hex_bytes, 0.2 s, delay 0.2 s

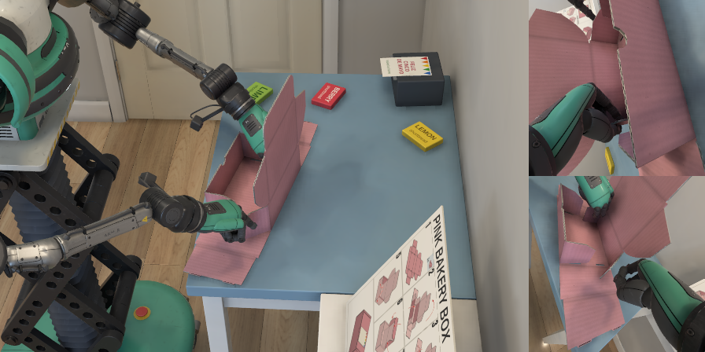R -127 1174 1107, 10 99 8, 83 -13 55, 0, tips 31 82 87, 15 106 123, 5 40 63, -10 37 59, -21 38 55. L -9 1190 1360, 64 75 16, -23 -2 97, 0, tips 5 -33 124, 18 -42 121, 6 -45 62, -10 -43 56, -22 -41 51. Base. Camera 2080, -3 67 74, 100 5 0

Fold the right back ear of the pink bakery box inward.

94284A7E98957EF936FFB800800800800800800800800800800800800800800800800800800800800800FFC800800800800800800800800800800800800800800800800800800
